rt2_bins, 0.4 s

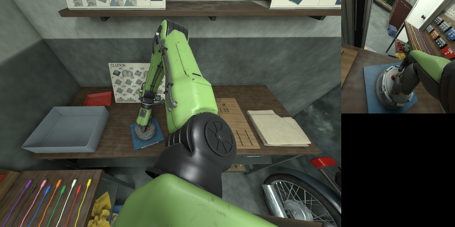R 355 -341 93, 1 -2 -100, -2 100 -2, 9, tips 17 30 106, 18 64 108, 6 44 74, -10 40 66. Base. Head -66 52. Camera 80 -69 694, 25 -56 -79, -91 -41 0

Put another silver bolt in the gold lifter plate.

0 128 128 154 128 128 128 232 128 128 128 128 128 128 128 128 128 128 128 128 128 128 128 128 128
